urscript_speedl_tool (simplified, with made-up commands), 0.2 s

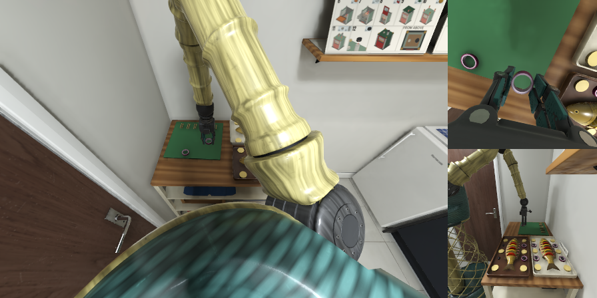R -91 670 624, -1 100 1, 100 1 -1, 40. Base. Head -40 51. Camera 788, 0 77 64, 100 0 0

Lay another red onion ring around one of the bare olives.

speedl(in_tool([-0.092, 0.221, -0.014, 0.00, 0.00, 0.00]), a=5)
rq_move(169)
set_base([0.000, 0.000, 0.00])
set_head([0.00, 0.00])
